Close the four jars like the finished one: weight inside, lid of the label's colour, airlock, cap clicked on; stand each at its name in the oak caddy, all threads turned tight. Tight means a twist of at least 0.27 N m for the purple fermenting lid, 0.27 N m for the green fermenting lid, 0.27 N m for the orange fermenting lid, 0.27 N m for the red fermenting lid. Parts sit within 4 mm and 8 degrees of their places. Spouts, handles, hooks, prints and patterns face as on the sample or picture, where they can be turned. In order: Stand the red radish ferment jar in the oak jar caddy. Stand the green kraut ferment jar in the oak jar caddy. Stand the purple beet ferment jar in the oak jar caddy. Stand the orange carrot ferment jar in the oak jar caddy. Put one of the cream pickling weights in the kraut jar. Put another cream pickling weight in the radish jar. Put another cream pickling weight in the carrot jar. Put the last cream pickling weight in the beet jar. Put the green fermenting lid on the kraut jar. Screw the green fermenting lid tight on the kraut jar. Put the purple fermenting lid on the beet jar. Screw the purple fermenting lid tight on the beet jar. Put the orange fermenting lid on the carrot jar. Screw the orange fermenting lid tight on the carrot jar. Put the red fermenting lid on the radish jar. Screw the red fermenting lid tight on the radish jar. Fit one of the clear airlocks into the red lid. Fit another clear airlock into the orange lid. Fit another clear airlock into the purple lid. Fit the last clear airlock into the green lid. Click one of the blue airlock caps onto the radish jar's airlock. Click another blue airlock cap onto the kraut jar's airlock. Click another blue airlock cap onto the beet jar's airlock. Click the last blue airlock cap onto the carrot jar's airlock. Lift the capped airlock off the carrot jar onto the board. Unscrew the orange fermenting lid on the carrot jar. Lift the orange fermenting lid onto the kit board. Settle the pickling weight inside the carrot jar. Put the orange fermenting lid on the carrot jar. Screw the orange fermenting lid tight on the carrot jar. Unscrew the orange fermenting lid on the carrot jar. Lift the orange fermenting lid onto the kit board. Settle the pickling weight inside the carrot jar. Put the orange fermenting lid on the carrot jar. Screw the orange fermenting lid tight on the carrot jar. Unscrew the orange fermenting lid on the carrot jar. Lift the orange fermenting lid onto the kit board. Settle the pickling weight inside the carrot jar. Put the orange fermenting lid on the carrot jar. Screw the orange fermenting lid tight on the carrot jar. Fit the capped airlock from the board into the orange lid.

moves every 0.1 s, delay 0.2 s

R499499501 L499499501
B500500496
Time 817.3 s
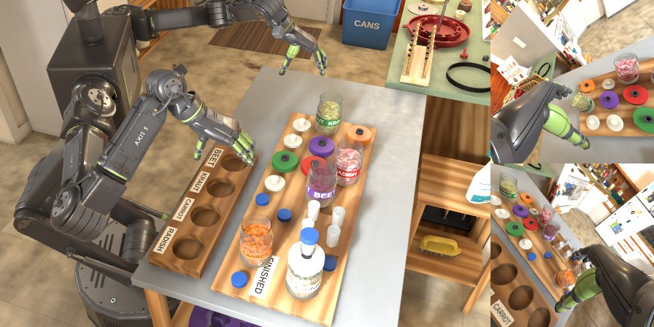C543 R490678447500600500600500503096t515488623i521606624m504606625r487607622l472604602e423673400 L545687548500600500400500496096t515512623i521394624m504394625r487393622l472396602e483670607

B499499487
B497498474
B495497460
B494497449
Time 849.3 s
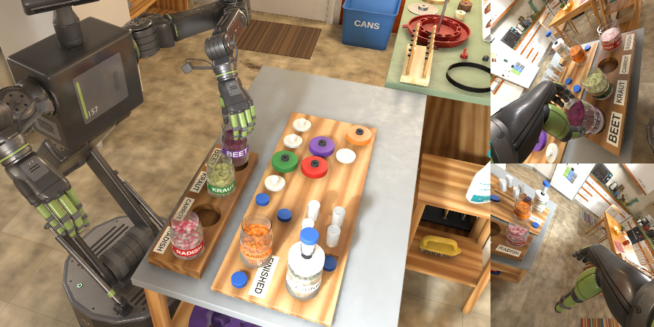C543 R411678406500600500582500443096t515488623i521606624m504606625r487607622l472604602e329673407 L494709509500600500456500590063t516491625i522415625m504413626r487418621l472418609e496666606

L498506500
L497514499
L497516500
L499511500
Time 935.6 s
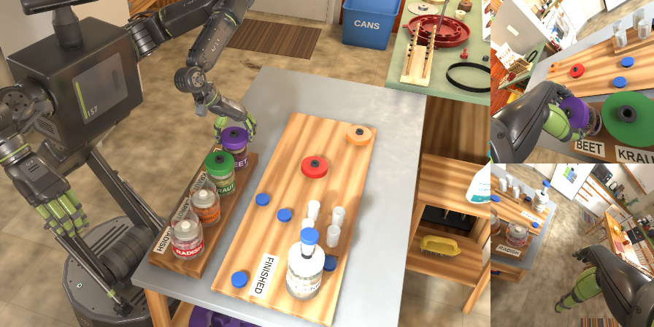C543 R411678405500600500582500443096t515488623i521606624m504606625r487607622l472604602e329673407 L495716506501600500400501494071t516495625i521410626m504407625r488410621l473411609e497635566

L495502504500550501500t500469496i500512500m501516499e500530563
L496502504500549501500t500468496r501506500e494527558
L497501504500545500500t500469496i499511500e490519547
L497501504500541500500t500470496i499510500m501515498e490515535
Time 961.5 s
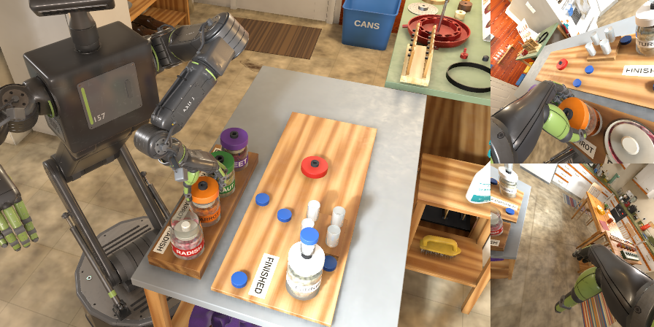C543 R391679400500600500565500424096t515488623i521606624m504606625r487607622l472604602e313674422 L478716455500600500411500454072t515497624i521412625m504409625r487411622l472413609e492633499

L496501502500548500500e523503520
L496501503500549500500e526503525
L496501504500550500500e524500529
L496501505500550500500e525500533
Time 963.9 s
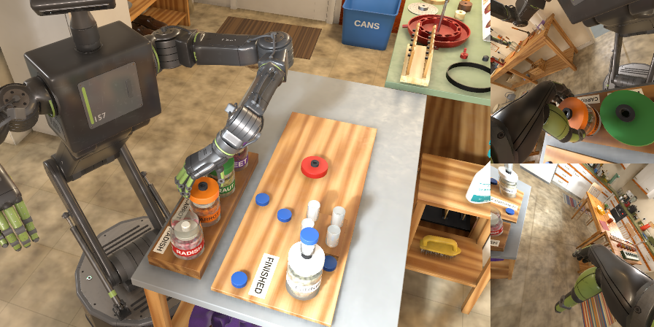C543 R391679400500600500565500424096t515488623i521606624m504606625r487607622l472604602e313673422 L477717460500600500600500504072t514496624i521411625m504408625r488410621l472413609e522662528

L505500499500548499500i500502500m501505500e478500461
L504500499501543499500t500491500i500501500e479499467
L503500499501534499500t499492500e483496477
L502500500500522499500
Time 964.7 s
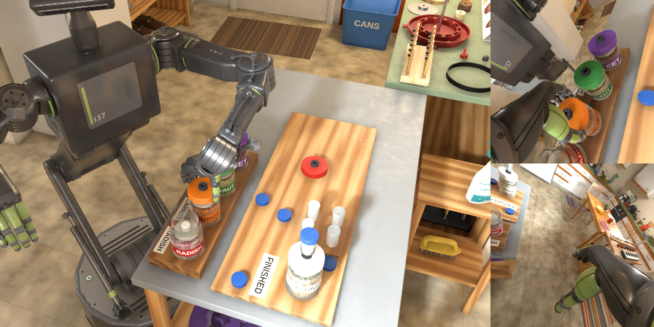C543 R391679400500600500565500424096t515488623i521606624m504606625r487607622l472604602e313674422 L479717459500600500551500414072t515497624i521412625m504409625r487411621l472413609e510662505

Lt500497500m500502500
Lt500500499i501500500m501500500r501500500
Lt500502500i501498500m500498500r500498500l500498500
Lt500504500i500495500m500496500r500495500
Lt500506500i500492500m500493500r500492500l500489497
Lt501504500m500496500
Li500497500m500499500
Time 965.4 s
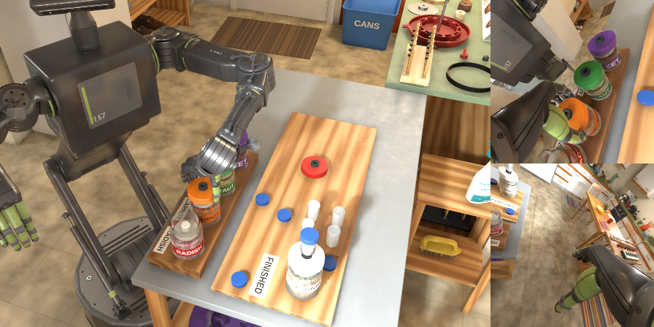C543 R391679400500600500565500424096t515488623i521606624m504606625r487607622l472604602e313674422 L479717459500600500551500414078t514500624i521409625m504406625r487409622l472412609e510662505

Lt501500500
Lt500499500
hold
L500497502
L500494502e499494500
L500489501499497500500
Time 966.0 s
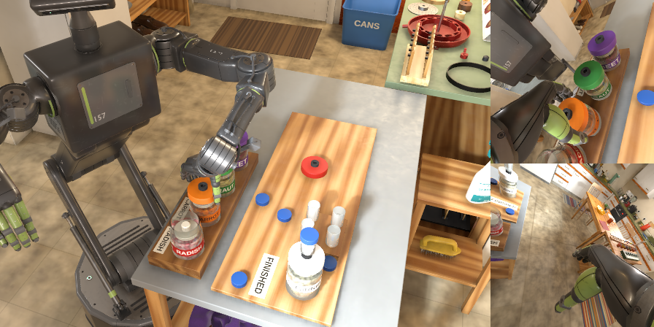C543 R391679400500600500565500424096t515488623i521606624m504606625r487607622l472604602e313674422 L479717459500600500551500414085t515503624i521403625m504403625r487402622l473403606e510662505

L500484501500493500500
L498483500500483500500
L494488498500471500500e508496512
L493494497500472500500e507496511
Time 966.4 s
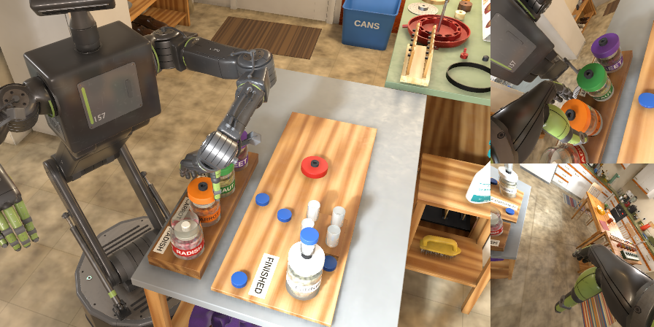C543 R391679400500600500565500424096t515488623i521606624m504606625r487607622l472604602e313674422 L479713459501600500555500417085t515503624i521403625m504403625r487402621l473403606e510660506

L496498499500485501500
hold
hold
hold
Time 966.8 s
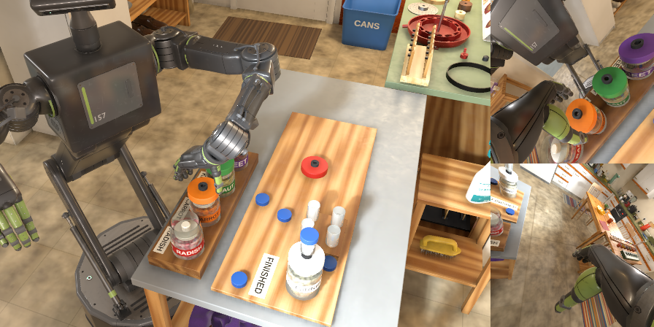C543 R391679400500600500565500424096t515488623i521606624m504606625r487607622l472604602e313674422 L477710458500600500580500439085t515503624i521403625m504403625r487402621l473403606e513658510

L500500502500492500500t500486500i500512500m500512500r500512500l500511503
L501501502500482501500l500511503
L501501502500471501500i500511500m500512500r500512500l500506502e513500522
L500500502500463501500t500494500i500502500m500502500l499501499
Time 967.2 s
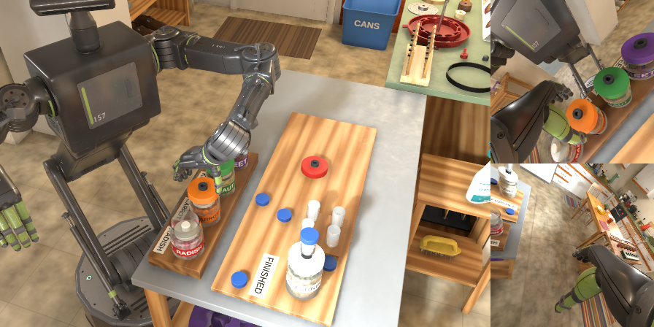C543 R391679400500600500565500424096t515488623i521606624m504606625r487607622l472604602e313674422 L477710457500600501582500443079t515500624i521406626m504406625r487405622l473407608e513658511

L500499502500459500500t501479498i500510500m500506500l499499498e516495535
L500498502499458500500t500494500i500503500m500502500
L500499502499458500500t500505500i500501500e511489536
L500499502499458500500i500497500m500499500
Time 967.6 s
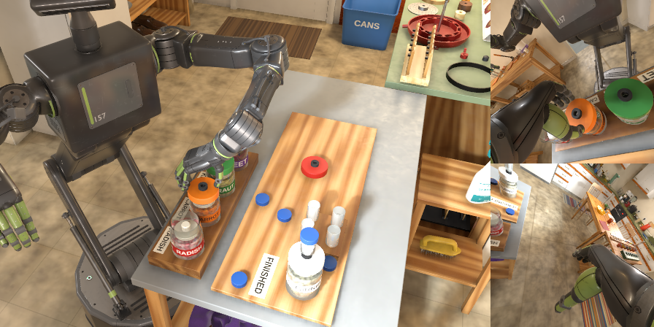C543 R391679400500600500565500424096t515488623i521606624m504606625r487607622l472604602e313674422 L477710458499600501600501491052t515484624i521418626m504416625r487417622l473417611e520658523

L500499501499458501500i500498500l500499500
L499499501499459501500e500479527
L499499501500461500500
L500498501500463500500
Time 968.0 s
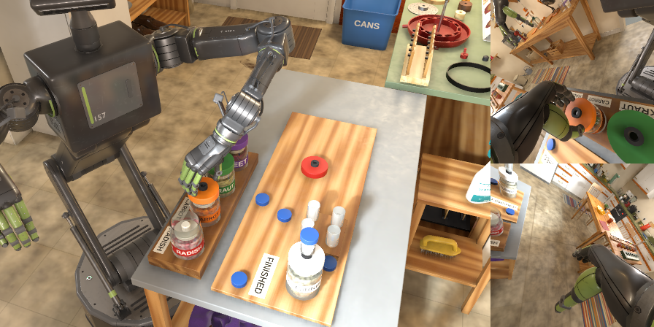C543 R391678400500600500565500424096t515488623i521606624m504606625r487607622l472604602e313673422 L477710458499600499586501551055t515488624i521418626m504418625r487417622l472415609e523653538

L500499501499468501500
L499499502499474501500e489474502
L499503502500484500500
L500508501
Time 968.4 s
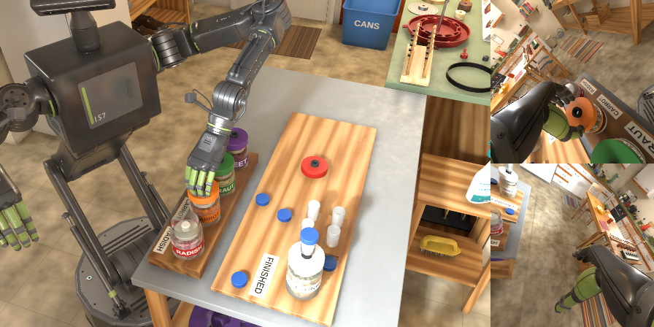C543 R391679400500600500565500424096t515488623i521606624m504606625r487607622l472604602e313674422 L477710458500600498548502588056t515489624i521418626m504418625r487417622l472415609e520640544

L501511501e503507497
L501512501e505512497
L502514502501508500500e510523499
L502514502502519499500i500498500e514538498
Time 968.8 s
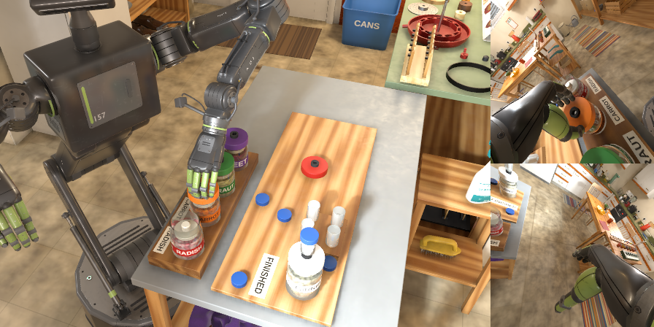C543 R391678400500600500565500424096t515488623i521606624m504606625r487607622l472604602e313673422 L476712457500600497535503594056t515489624i521419625m504418625r487417622l472415609e519637543

L502515502503527499500t500499501e515547496
L502515502503534500500t499498501i501497501m500498501e512554489
L502516502503540500500t499498501e507548482
L502517502502544500500e500535472
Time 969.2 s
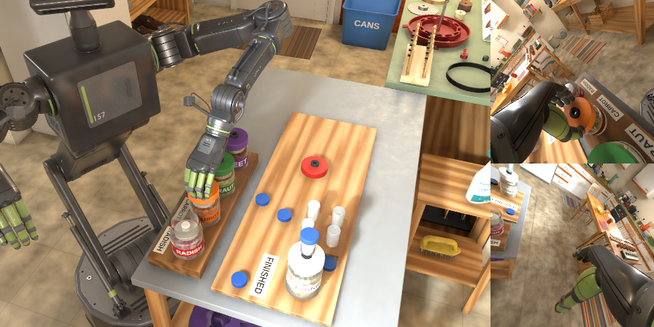C543 R391678401500600500565500424096t515488623i521606624m504606625r487607622l472604602e313674422 L476713457500600497560503580056t516490624i521419625m504419625r487417622l472415609e525655543

L502517501502547499500i501496501
L501518501502547499500t498498500m500498501
L501518501502546499500e488514460
L501518501502546498500m499497501e484509457
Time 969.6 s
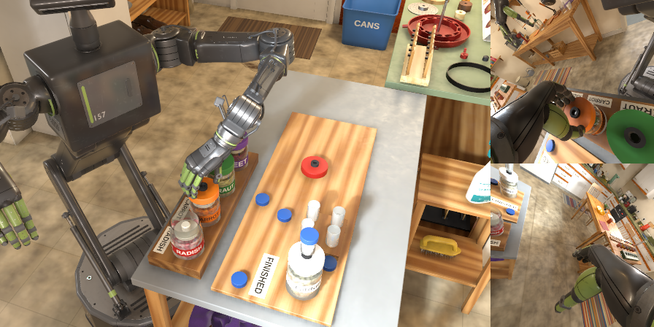C543 R391678401500600500565500424096t515488623i521606624m504606625r487607622l472604602e313673422 L477713458498600497593503536056t516489625i521419625m504418625r487417622l472415609e524663534

L500517501501547498500i501495501e481507457
L500518502501547498500t496498500e479504459
L500518502501546497500t493498500e478500464
L501517503501536498500t491498500m501496501
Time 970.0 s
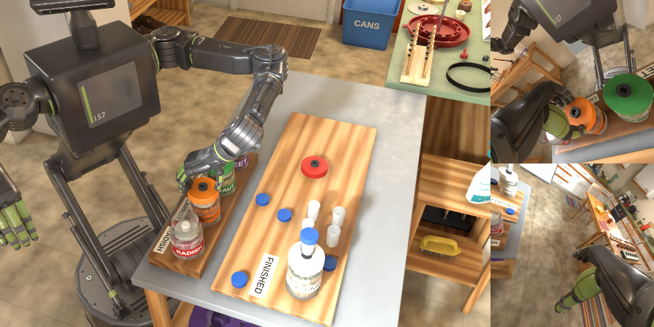C543 R391678400500600500565500424096t515488623i521606624m504606625r487607622l472604602e313674422 L477713457497600499596503471055t519489625i520418625m503419625r487417622l472415609e518665518

Lt489498500i502499500
Lt491495500i501500500m502499502r500504500l500504500
L502516503500504500500t493488499i500504499m502502501
L501516502t494481498i500508500m501504501
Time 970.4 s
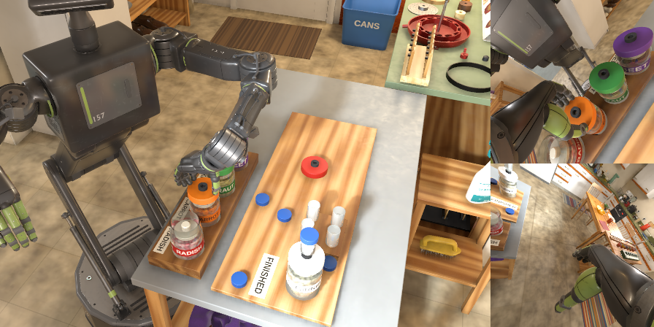C543 R391679400500600500565500424096t515488623i521606624m504606625r487607622l472604602e313674422 L476713457499600501574501432056t523489624i521415626m502419624r487417622l472415609e512664508

Lt494480497i500509499
L501514502501498500500t494484499i500505501m502501502r500498500l500498500
L501510502501493500500t493499502i500495502m501492503r500489501l500493499
L500504502501492500500t493515501i500488501m501485502r500480500l500483497
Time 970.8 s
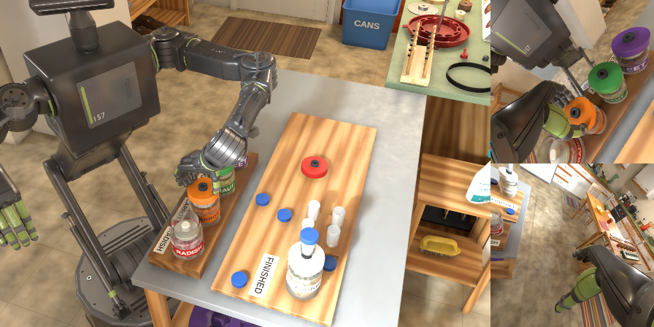C543 R391678400500600500565500424096t515488623i521606624m504606625r487607622l472604602e313674422 L477713457499600500573501431056t523489624i521416625m502419623r487421622l472419609e512664508

L499499502501495500500t495520500i500485500m501482501r500480499l500483495
L498490502500498501500t496524497i500482497m501479500r500488499
L499479501500498501500t498517495i500492498m500490499l500496498
L500475502500494501500t500505498i500498499m500497500e501486504
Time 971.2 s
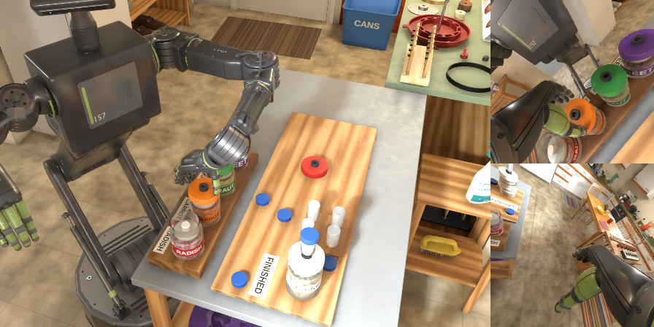C543 R391679400500600500565500424096t515488623i521606624m504606625r487607622l472604602e313674422 L477713458500600501580501439077t516498626i521405627m504406625r487402622l472402606e513663509

L500481503499488500500t500498501
L499488504499479500500
L499493504499472500500i500497499m500501500
L499495504500467500500e514495529
